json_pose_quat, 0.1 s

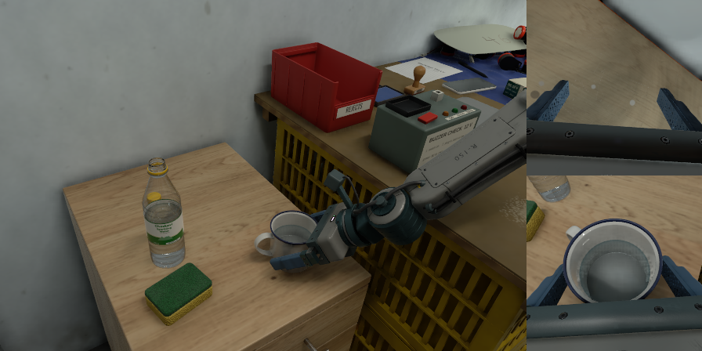R 293 -710 40, 37 -67 -64, -87 -49 0, 110. L 711 238 438, 45 0 -89, 44 -87 22, 110. Camera 658 -304 569, -47 -66 -58, -83 55 5
{"right": {"position": [0.293, -0.710, 0.040], "rotation": [0.214, 0.781, -0.460, 0.366], "gripper": 0.110}, "left": {"position": [0.711, 0.238, 0.438], "rotation": [0.058, 0.941, 0.247, 0.223], "gripper": 0.110}}

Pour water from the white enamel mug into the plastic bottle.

{"right": {"position": [0.293, -0.709, 0.041], "rotation": [0.214, 0.780, -0.460, 0.366], "gripper": 0.073}, "left": {"rotation": [0.059, 0.941, 0.247, 0.223]}}
